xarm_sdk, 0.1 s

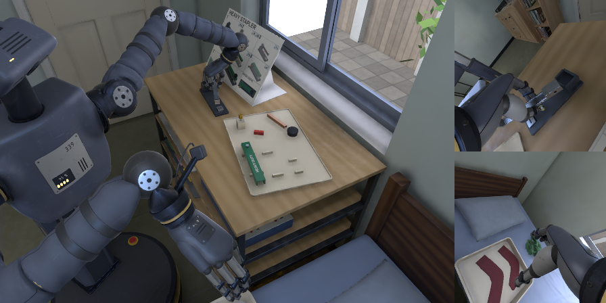R 609 -37 310, 0 0 -100, 100 0 0, 96, tips 15 -12 123, 21 106 124, 4 106 125, -13 107 122, -28 104 102. L 67 719 94, 0 -1 -100, 78 62 0, 15, tips 16 -29 124, 24 -59 125, 7 -59 126, -10 -42 56, -22 -41 51. Base. Camera 806 -273 880, -41 60 -69, 84 54 -3
right.set_servo_cartesian([609.4, -37.3, 309.7, -179.9, 0.0, 90.0])
right.set_gripper_position(850)
right.move_thumb(14.9, -12.0, 123.1)
right.move_index(21.1, 105.6, 124.2)
right.move_middle(3.9, 106.3, 125.3)
right.move_ring(-12.5, 106.7, 121.6)
right.move_little(-28.1, 104.3, 102.2)
left.set_servo_cartesian([67.2, 719.3, 94.0, -179.9, 0.3, 128.4])
left.set_gripper_position(131)
left.move_thumb(15.6, -29.4, 124.5)
left.move_index(23.7, -59.3, 125.4)
left.move_middle(7.1, -58.9, 125.6)
left.move_ring(-10.2, -41.9, 56.2)
left.move_little(-21.7, -41.4, 51.2)
base.move(0.0, 0.0, 0.0)

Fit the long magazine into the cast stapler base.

right.set_servo_cartesian([609.6, -37.6, 309.5, -180.0, 0.0, 90.0])
left.set_servo_cartesian([40.8, 733.8, 83.5, -179.7, -0.2, 139.8])
left.set_gripper_position(1)
left.move_thumb(17.1, -48.8, 118.6)
left.move_index(22.2, -51.0, 122.4)
left.move_middle(6.0, -48.2, 120.7)
left.move_ring(-10.4, -42.1, 56.0)
left.move_little(-21.2, -40.9, 51.5)
base.move(0.1, 0.0, 0.0)
